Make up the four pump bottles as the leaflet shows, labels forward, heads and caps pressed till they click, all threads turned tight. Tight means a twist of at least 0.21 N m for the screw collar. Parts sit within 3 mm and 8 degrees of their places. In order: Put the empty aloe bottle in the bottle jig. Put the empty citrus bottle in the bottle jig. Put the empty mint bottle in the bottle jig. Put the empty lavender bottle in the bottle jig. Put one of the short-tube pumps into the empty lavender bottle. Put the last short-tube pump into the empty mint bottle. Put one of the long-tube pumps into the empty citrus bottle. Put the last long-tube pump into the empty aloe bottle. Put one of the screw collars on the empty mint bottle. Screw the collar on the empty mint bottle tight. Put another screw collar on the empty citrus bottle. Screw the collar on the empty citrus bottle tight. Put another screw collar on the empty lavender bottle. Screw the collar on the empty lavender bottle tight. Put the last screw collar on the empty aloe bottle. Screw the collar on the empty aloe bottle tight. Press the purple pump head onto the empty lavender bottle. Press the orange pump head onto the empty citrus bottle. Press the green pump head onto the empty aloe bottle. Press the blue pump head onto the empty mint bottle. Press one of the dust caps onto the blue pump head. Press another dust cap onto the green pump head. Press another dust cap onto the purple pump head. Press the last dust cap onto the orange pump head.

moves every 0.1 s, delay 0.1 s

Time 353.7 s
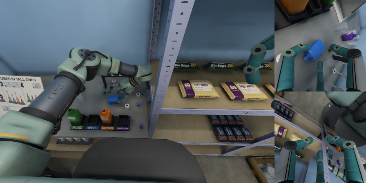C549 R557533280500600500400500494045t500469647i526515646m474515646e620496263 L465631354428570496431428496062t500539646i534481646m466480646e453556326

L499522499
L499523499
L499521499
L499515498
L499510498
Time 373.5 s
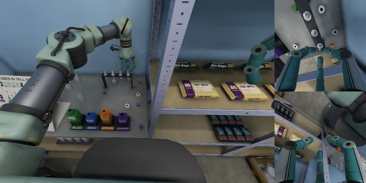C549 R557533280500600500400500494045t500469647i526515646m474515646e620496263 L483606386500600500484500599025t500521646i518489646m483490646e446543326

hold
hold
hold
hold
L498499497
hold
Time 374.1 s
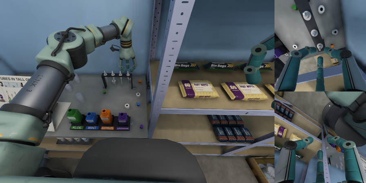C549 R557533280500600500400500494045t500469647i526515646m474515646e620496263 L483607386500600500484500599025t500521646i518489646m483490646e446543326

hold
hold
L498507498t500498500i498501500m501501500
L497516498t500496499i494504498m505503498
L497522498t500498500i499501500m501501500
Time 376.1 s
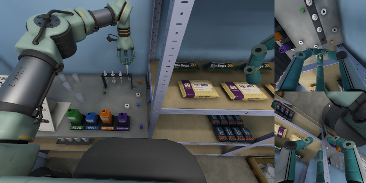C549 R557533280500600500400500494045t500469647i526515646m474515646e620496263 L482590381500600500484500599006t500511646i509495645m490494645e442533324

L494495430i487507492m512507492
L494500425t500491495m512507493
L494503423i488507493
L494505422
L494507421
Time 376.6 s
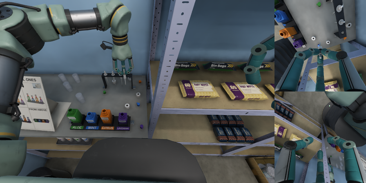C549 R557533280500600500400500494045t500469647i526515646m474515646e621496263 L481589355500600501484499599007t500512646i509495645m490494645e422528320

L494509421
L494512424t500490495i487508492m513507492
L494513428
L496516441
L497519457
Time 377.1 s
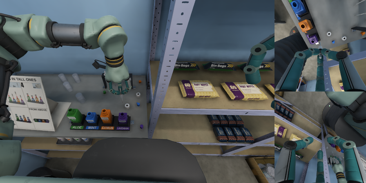C549 R557533280500600500400500494045t500469647i526515646m474515646e621497264 L480593326500600501484499599007t500512646i509495645m490494645e411530316

L498519474
L499516487
L499511494
L499507497
hold
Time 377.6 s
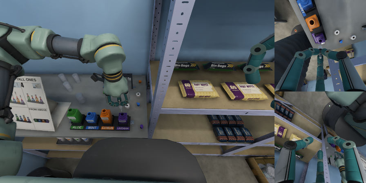C549 R557533280500600500400500494045t500469647i526515646m474515646e621497264 L480599318500600500484500599007t500512646i509495645m490494645e410535317

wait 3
L500499499
hold
L500499500
L501499500
hold
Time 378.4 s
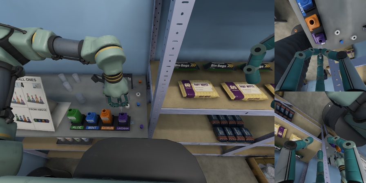C549 R557533280500600500400500494045t500469647i526515646m474515646e621497264 L480600318500600500484500599007t500512646i509495645m490494645e410536317

L500499499
hold
hold
L499509498501500500500
L499521498502500500500
L499537498
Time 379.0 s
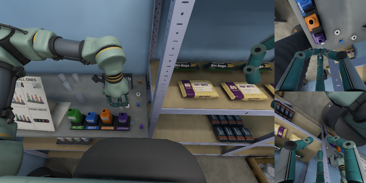C549 R557533280500600500400500494045t500469647i526515646m474515646e621497264 L480601318500600500483500599007t500512646i509495645m490494645e410536317

L499547499
L499547499
L499541499
L499530499m512508492
L499521498
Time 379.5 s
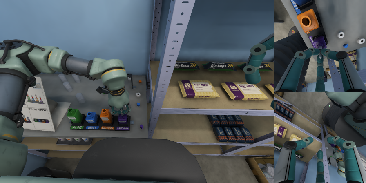C549 R557533280500600500400500494045t500469647i526515646m474515646e621497264 L480618318500600501484499599007t500512646i509495645m490494645e411547319

L500512499
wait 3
L499499499t500492496i490506494m510506495
L499498499t500497498i497502498m503502498
L499497499t500501500i501500500m499500500
L499497499t500502500i502499500m498499500
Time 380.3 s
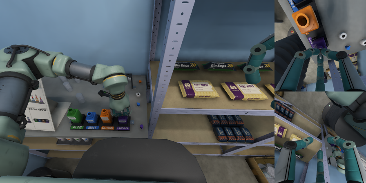C549 R557533280500600500400500494045t500469647i526515646m474515646e621497264 L480622318500600501484499599007t500512646i510495646m489494646e411551319

L499495499t500503500i503498500m497499500
L499492498t500504500i503498500m497498500
L499482498t500510500i509494500m492495500
L498471502t500504501i505497501m496497501
L491461517500503500500t500502501
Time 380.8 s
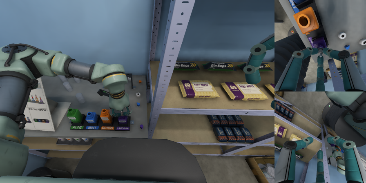C549 R557533280500600500400500494045t500469647i526515646m474515646e621496264 L480620318500600501484499599018t500518646i514492646m485492646e411549319

L483458536500506500500
L473462555500509500500
L467468568500510500500
L464474574500510500500
L462478577500510500500
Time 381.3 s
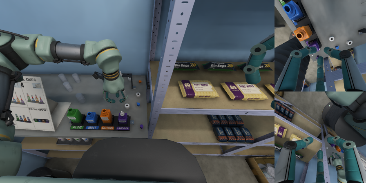C549 R557533280500600500400500494045t500469647i526515646m474515646e620497264 L473606332500600501491499600024t500520647i517490647m482490647e405539316

L462481578500510500500
L461484579500510500500
L462487579500511500500
L462491579500511500500
L464498574501510500500
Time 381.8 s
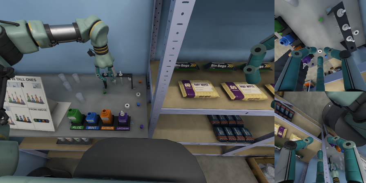C549 R557533280500600500400500494045t500469647i526515646m474515646e621496264 L458599362500600500504500600024t500520647i517490647m482490647e406534315

L467506567501509500500
L476518548501508501500
L486526528501507501500
L494524511
hold
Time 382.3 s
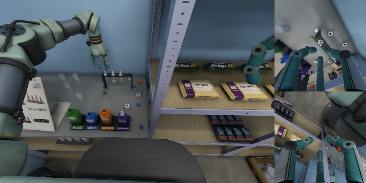C549 R557533280500600500400500494045t500469647i526515646m474515646e621496263 L446602386501600499516501599024t500520647i517490647m482490647e418538321

hold
hold
hold
hold
L499509498t500499500
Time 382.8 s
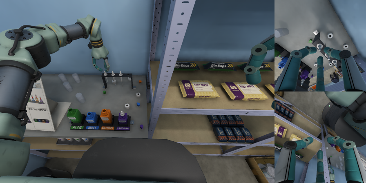C549 R557533280500600500400500494045t500469647i526515646m474515646e621496263 L446606387500600500518500598024t500520647i517490647m482490647e419541321

L498517498t500496498i495503498m505502498
L498522498t500499500i499500500m501500500
L498521498t500495498i494503497m506503497
L499515498t500498501i499501501m501501501
L499509498t500496501i498502501m502502501
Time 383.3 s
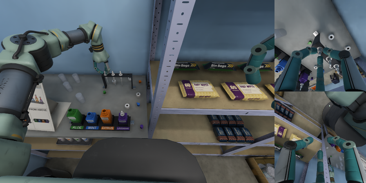C549 R557533280500600500400500494045t500469647i526515646m474515646e621496263 L446613387500600500518500598016t500516646i514492645m486492645e419544322

Lt500497501i499501502m501501502
Lt500497500i497502500m503502500
L500494498t500490495i488507493m512507493
L500486498t500499500i498501500m502501500
L499469498t500497499i495502498m505502498
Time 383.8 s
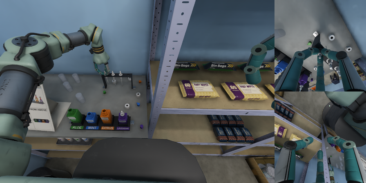C549 R557533280500600500400500494045t500469647i526515646m474515646e621496263 L445614387500600500518500598008t500511646i511494646m489494646e418546322

L499454498t500493497i490505495m509505495
L499442498t500489494i486508491m514508491
L499439495t500491495i489506493m511506493
L498446481t500493497i491505495m510505495
L495458463t500493497
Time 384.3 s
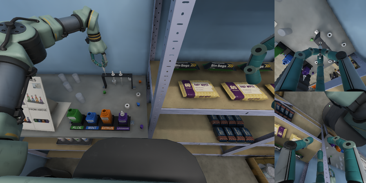C549 R557533280500600500400500494045t500469647i526515646m474515646e621496263 L445596386500600500518500598007t500511646i510494646m489494646e419536320

L492474444t500493496i490506494
L489486432
L488495425t500493496i491505495m509505495
L488501422
L489505421t500492496i490505494m511506494
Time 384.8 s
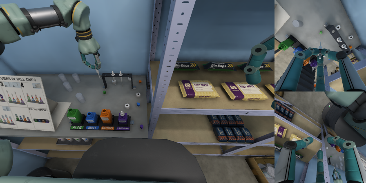C549 R557533280500600500400500494045t500469647i526515646m474515646e621496263 L443588365500600501518499598007t500511646i510495646m489494646e401527310

L490507422i489506494
L490508422
L490509422
L490511425
L491514432
